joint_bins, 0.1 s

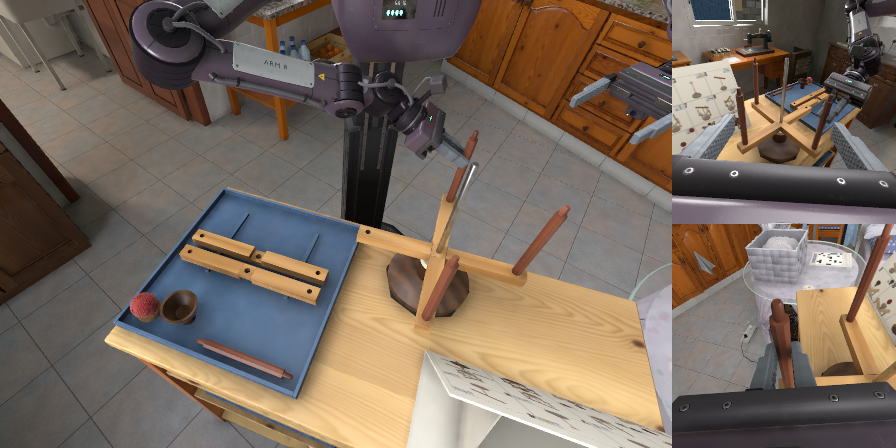R joints 77 42 -121 136 8 -35 -113, 324 85 247, 36 78 -50, 91 -42 0, 16. L joints 74 111 -94 119 -18 59 -125, 376 293 361, 30 -92 -26, -95 -31 0, 110. Torso joints 885. Base. Camera 830 -241 690, -63 9 -77, 13 99 1

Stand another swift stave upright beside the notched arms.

128 127 128 127 128 128 128 0 128 128 128 128 128 128 128 255 128 128 128 128
